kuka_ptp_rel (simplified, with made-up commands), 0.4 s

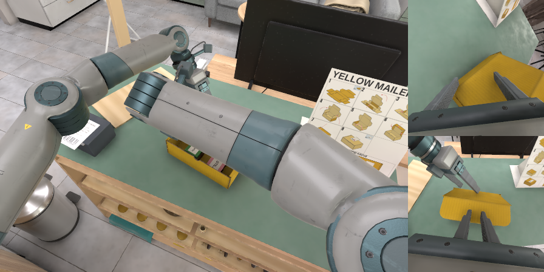R joints 124 -1 -107 88 92 -75 92, 660 113 1007, 53 -4 -85, -8 -100 0, 26. L joints 100 20 -105 38 136 -84 -13, 805 150 911, -4 -53 -85, -47 -74 48, 100. Torso joints 543. Base. Camera 320 -72 1490, 55 27 -79, 49 -87 4

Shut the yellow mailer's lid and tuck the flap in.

R: PTP_REL {A1 -1.27, A2 -1.31, A3 -3.88, A4 6.79, A5 -9.55, A6 2.32, A7 10.77}
L: PTP_REL {A1 -0.78, A2 0.43, A3 0.21, A4 0.98, A5 -0.48, A6 1.00, A7 0.06}
